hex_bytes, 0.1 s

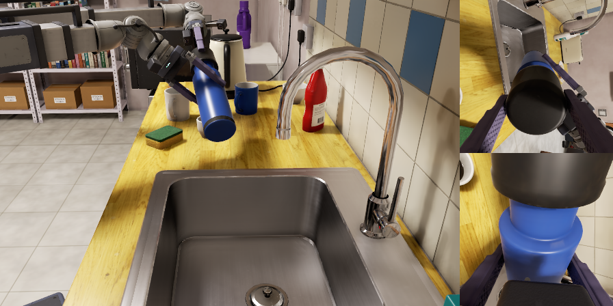R -48 321 1019, 77 63 -3, 61 -76 -22, 72. L -76 264 1139, 17 40 -90, -4 -91 -41, 71. Camera 1405, 0 43 90, 100 0 0

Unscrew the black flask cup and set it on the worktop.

8018008007F87D57EA35D7FA7E17817DC81081F3B7
